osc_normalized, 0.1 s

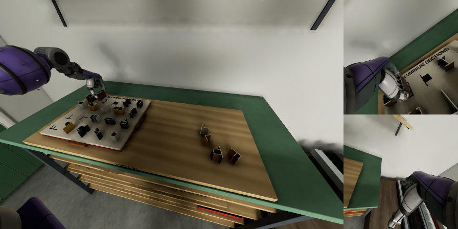R 370 -340 365, 0 0 -100, 97 -26 0, 96, tips 15 -12 123, 21 106 124, 4 106 125, -13 107 122. L 487 614 91, 1 -1 -100, -97 -25 -1, 27, tips 16 -18 124, 15 -76 125, 6 -44 67, -10 -41 59. Base. Head 27 40. Camera 184 39 391, 68 35 -64, 45 -89 0

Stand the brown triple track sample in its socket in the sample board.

[0.000, 0.000, 0.000, 0.000, 0.000, 0.000, -1.00, 0.000, 0.000, 0.000, 0.000, 0.000, 0.000, 0.000, 0.000, 0.000, 0.000, 0.000, 0.000, 0.000, 0.001, -0.011, 0.000, 0.000, 0.000, 0.75, 0.000, 0.000, 0.000, 0.000, 0.000, 0.000, 0.000, 0.000, 0.000, 0.000, 0.000, 0.000, 0.000, 0.000, 0.000, 0.000, 0.000]
